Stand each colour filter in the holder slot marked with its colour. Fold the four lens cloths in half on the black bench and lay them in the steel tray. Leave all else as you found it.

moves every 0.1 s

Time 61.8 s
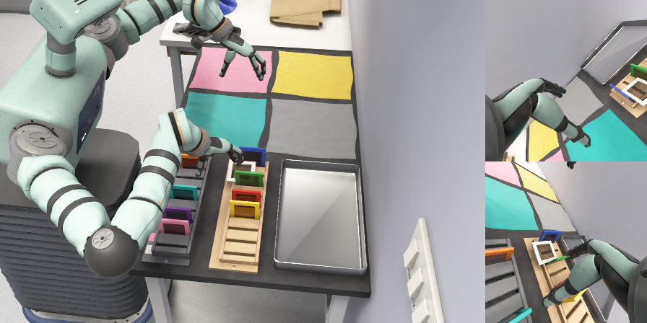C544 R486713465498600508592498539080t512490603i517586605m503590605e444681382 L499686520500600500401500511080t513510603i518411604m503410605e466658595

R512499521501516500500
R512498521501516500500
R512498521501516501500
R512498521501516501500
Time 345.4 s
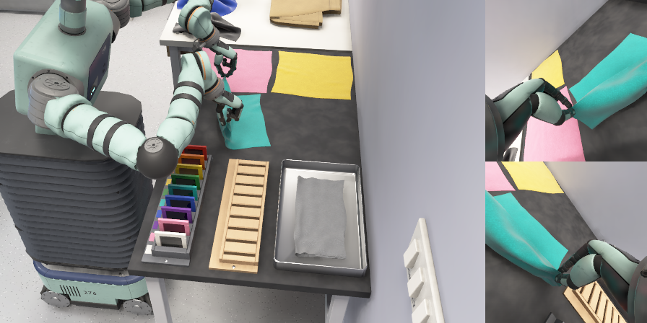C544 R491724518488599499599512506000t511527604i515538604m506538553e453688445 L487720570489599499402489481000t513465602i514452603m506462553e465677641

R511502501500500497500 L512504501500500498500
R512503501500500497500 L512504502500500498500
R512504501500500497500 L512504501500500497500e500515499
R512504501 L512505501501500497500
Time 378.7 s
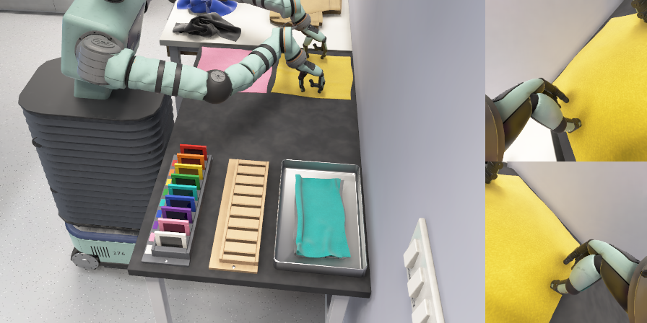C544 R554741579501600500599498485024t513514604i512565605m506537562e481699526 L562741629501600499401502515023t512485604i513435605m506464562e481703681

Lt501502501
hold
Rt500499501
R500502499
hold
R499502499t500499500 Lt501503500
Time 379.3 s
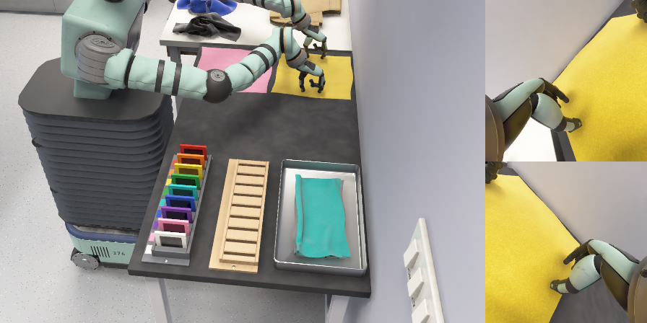C544 R554741579501600500599499485024t513514605i512565605m506537562e481699527 L562741629501600499401501515023t512485604i513435605m506464562e481703681

hold
Rt500498500
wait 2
R499501499t500504500i500495500 Lt501496500i500505500
L499501499t500496500
Rt500505500i500495500 Li500505500
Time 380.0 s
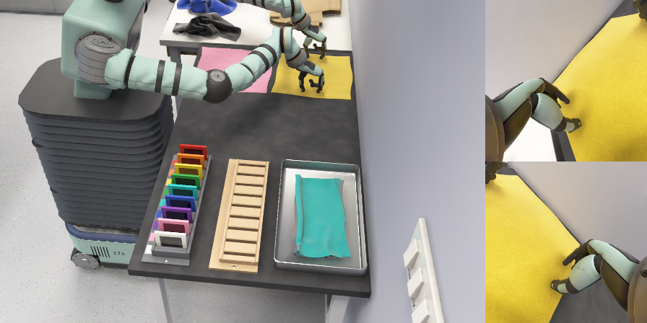C544 R554741580501600500599499485021t513515605i512561605m506537562e481699526 L562741629501600499401501515021t512485604i513439605m506464562e481703681

Ri500495500 Lt501496500i500505500
Rt500505500i500495500 Lt501495500i500505500
Ri500495500 L500502500i500505500
R500502499t500503500i500495500 Lt501495500i500506500
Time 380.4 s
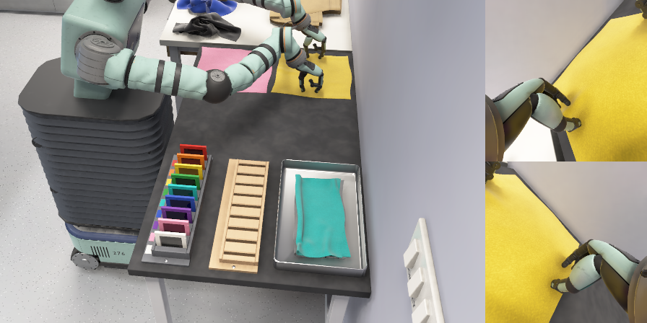C544 R554741580501600500599499485018t512515605i513556605m506537562e481699526 L562741629501600499401501515018t512485605i513443606m506464562e481703681

Rt500501500i500495500 Lt500499500i500506500
Ri500495500 Li500507500
Ri500495500 Li501508500
Ri501494500 Lt501497500i501505499
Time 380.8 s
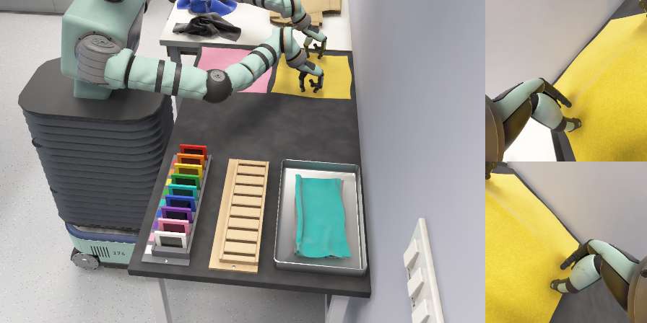C544 R554741580501600500599499485016t512515605i513551606m506537562e481699527 L562741629502600499401502515016t512485605i513447607m506464562e481703681

Ri501494500 Lt501492499i501509497
Ri501493500 Lt501487498i502513496m500500498
Ri501492499 L498502500t501486498i502514496m500500497
R499501499t500508499
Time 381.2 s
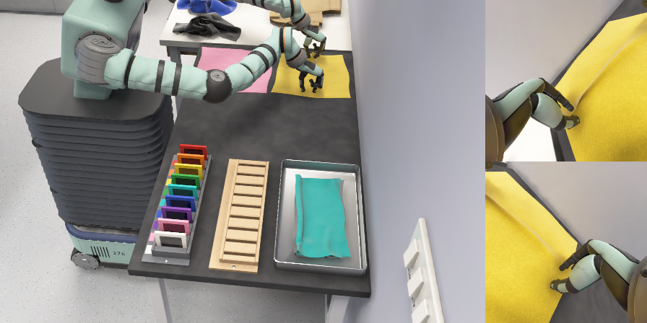C544 R554741580502600500599498485014t512515605i514546606m506537562e481699526 L561741629502600499401502515004t512479604i515460603m506464560e481703681

Rt501513498i502488496m500500498 Lt501489498m500500497
R500502499t501516497i502489495m500500497 Lt501490498i500502499
R500502499t501516497i502491496 Lt501491498i500502500m500500497
R500499499t500501500i499503501m500500502 L500499499
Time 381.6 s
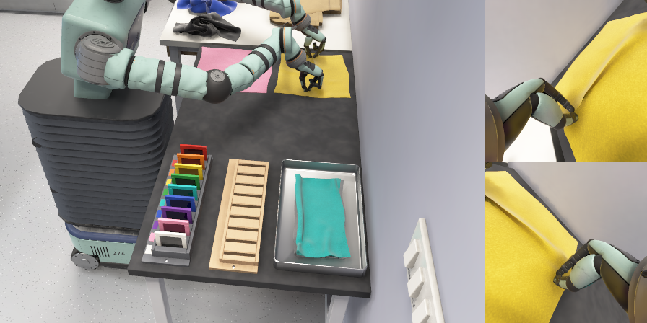C544 R554741580501600500599499486000t513524604i516533602m506537560e481699526 L561741629501600499401501515000t513474604i515462603m506464557e481703681

Rt501503500i500502501m500500502 Lt501492498i501503499m500500497
Rt501506499i500496498m500500499 Lt501493499i501504499
Rt501509498i501493497 Lm500500498
Rt501509498m500500497 Lm500499498
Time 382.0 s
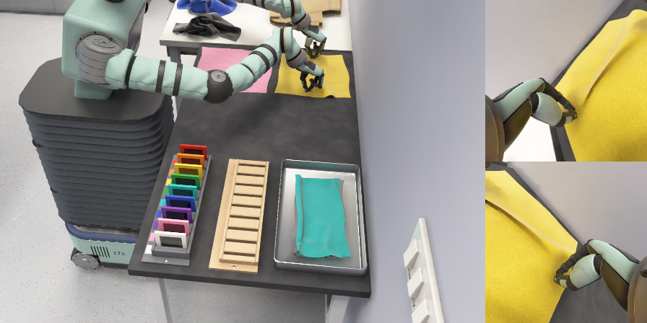C544 R554741580501600499599499485000t513525604i516533602m506537559e481699526 L562741629502600499401502515000t513471603i516462603m506463554e481703681

Rm500500497 Lt500493498i500506498
Rt501508498
Rm500500497
Lt501490498i502508497
Rt501506499i500500499m500500499 Lt501493498i501503498m500500501
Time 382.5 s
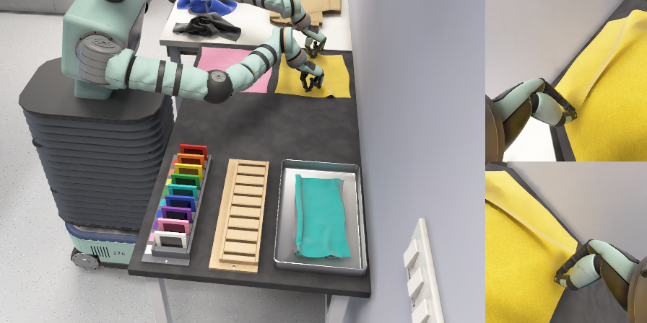C544 R554741580501600499599498485000t512526604i516533602m506537556e481699526 L562741629502600499401502515000t513471604i515463603m506463553e481703681

R498498499t500499500i498514503m500500503 L498498500t500502500i499490502m500501505
R498497499t500492501i497526504m500500505 L499497500t500511500i498479502m500500505
R498496500t500490501i497526503m500500505 L499496499t500513501i498478502m500501507
R498495500i499517501m500500502 L498495499i499483501m499500505
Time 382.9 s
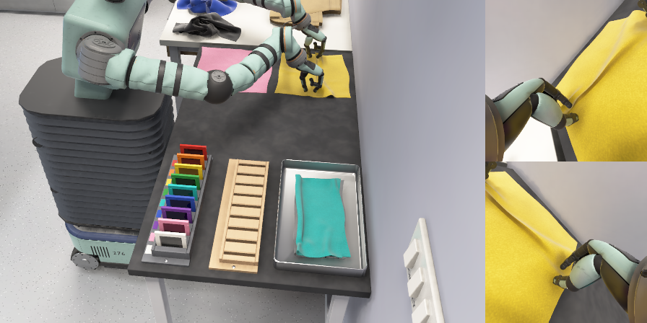C544 R554740580502600499599498486013t512520605i513555606m506537560e481699526 L562741629502600499401502515010t513478604i513447605m506463558e481703681

R498495499m500500502 L498494499i499490500m499500504
R498493499 L498493499i499495499
R498491499 L498492499t500501500i500499500m500500501
R497490499 L497490500
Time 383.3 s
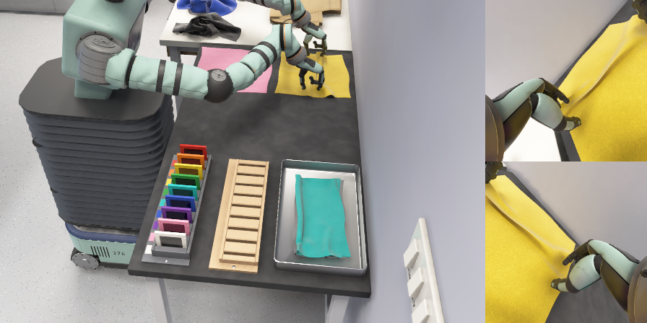C544 R554738580502600499599498485020t512516605i513562606m506536562e481698526 L561738629502600499401502515020t513483605i513437605m505463562e481702682

R497489499 L497489500i500501500
R497489499 L497489499
R497491500 L498490499
R498494500
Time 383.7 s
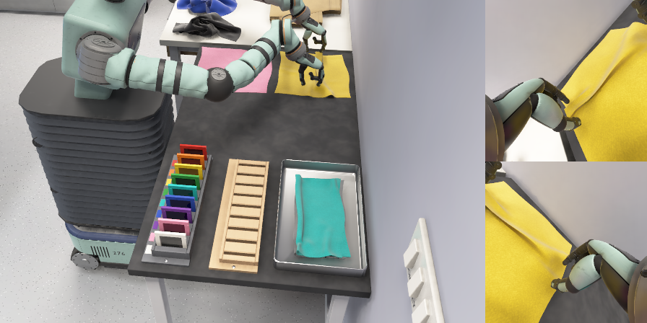C544 R553734580502600500599498485021t512516605i513562606m506536562e481697525 L561734629502600499401502515020t513484605i513438605m505463562e481700682

L499497499
hold
hold
hold
R496498499 L496498500
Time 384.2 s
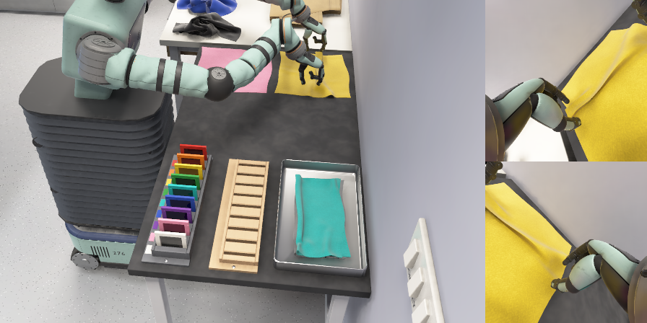C544 R553734580502600499599498485021t512516605i513562606m506536562e481696525 L561734629502600499401502515020t513484605i513438605m505463562e481700682

R493498499 L493498501
R488499500 L489498502
R484499500 L484499503500500501500
R479499500501500501500 L479499505
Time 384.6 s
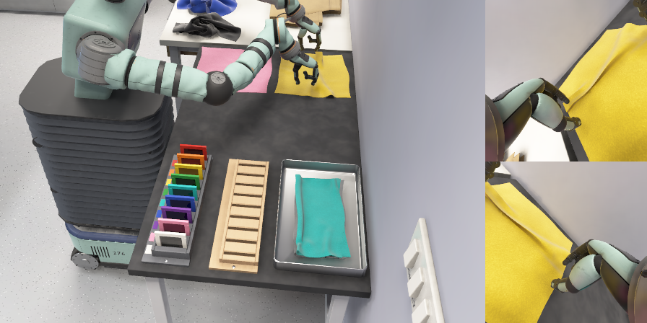C544 R548734580502600500599498486021t512516605i513562606m506536562e481698523 L555734630501600499401501515020t513484605i513438605m505463562e479700686

R474500501 L475499506
R472500501500500501500 L473499506501500501500
R473500501 L474499506
R477500500e499501493 L478500505
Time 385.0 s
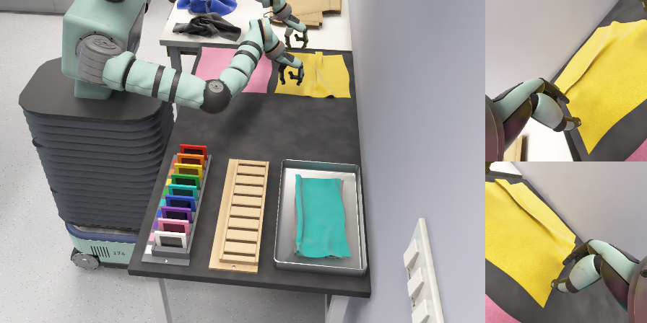C544 R537734581501600500599499486021t512516605i513562606m506536562e479701518 L544734633501600500401501514020t513484605i513438605m505463562e474699693

R482500500500500502500 L482499504500499501500
R488499500 L488499503
R492499499 L493499501500500501500
L496499500
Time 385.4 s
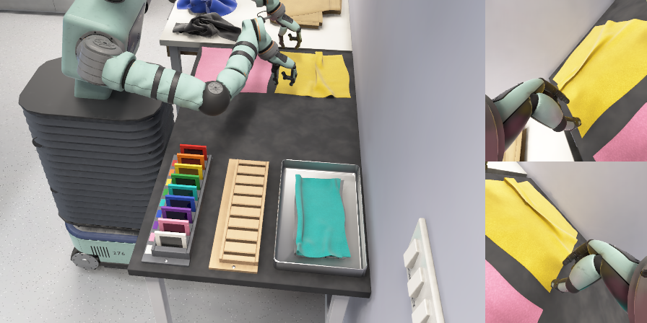C544 R532735581500600500599500486021t512516605i513562606m506536562e479701516 L540735634500600500401500514020t513484605i513438605m505463562e471698697

hold
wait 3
R499498500
R499499501500499499500 L499499500
R500500501 L499501500
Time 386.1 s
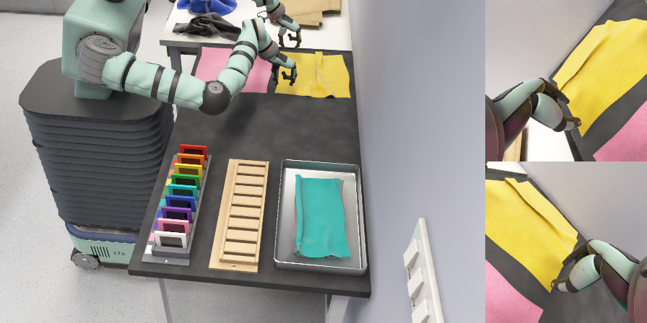C544 R532735581500600500599500486021t512516605i513562606m506536562e479701516 L540735634500600500401500514020t513484605i513438605m505463562e471698697

R500502502 L499502501501499500500
R500503502501499500500 L500504501
R501504503501498499500 L500505501500499500500
R501505502 L499505500
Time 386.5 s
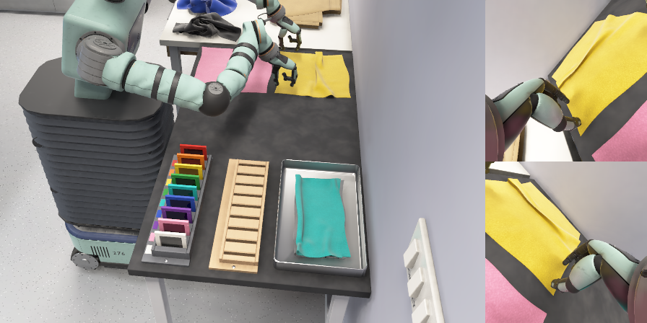C544 R533737582501600501599500488021t512516605i513562606m506536562e479702517 L540737635499600500401499512020t513484605i513438605m505463562e471699697

R499506501 L499505499
R498505500500500500500 L499504499
R499503499 L498503499
R499502499 L498501499
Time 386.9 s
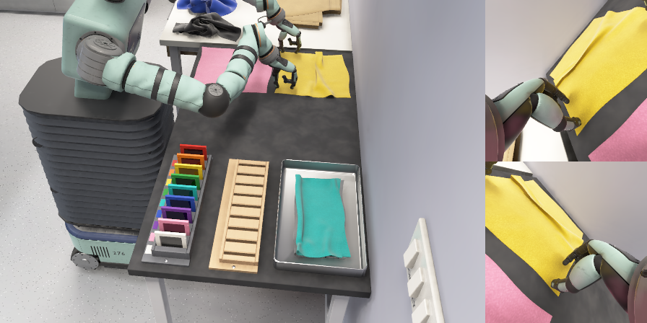C544 R533740583501600500599499488021t512516605i513562606m506536562e479704517 L540740635499600500401499512020t513484605i513438605m505463562e470700697

L499500499
R499499499
hold
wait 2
R498499499 L499499500
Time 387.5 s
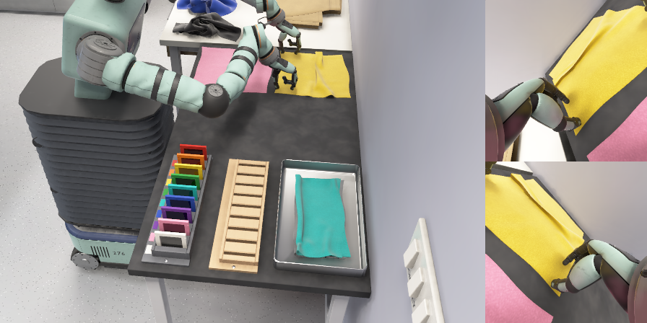C544 R533740583501600500599499488021t512516605i513562606m506536562e479704517 L540740635499600500401499512020t513484605i513438605m505463562e470701697

R498500499 L499501500
L499501499
R499499499 L499501499
hold
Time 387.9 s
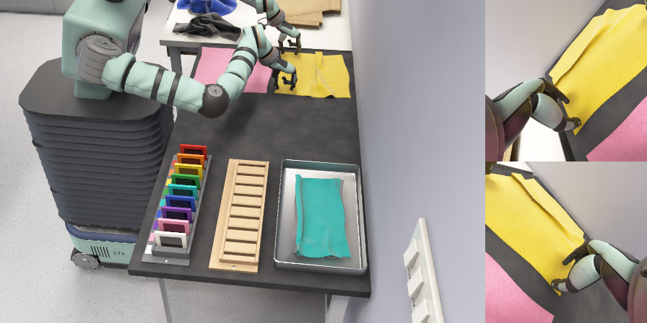C544 R533741583501600500599499488020t512516605i513562606m506536562e478704517 L540741635500600500401500512020t512484605i513438605m505463562e470701697

R500500499 L499501499
hold
R499500500
hold
R499501499
Rt501500499
Lt501501500
hold
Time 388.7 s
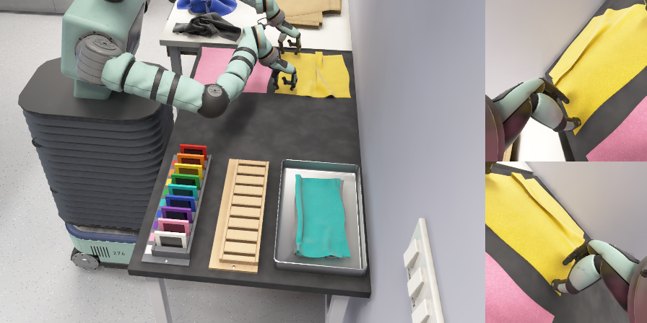C544 R533741583501600500599499488021t513516604i513562605m506536562e478704517 L540741635500600500401500512020t512484604i513438605m505463562e470701696

hold
R499500499t500502501i499497500 Lt500498500i500503500
Rt500504501i500495500 Lt500495500i500505500
Ri500494500
R499501499t500505500i500493500 Li500505500
Rt500506500i500493500 Lt500495500i500506500
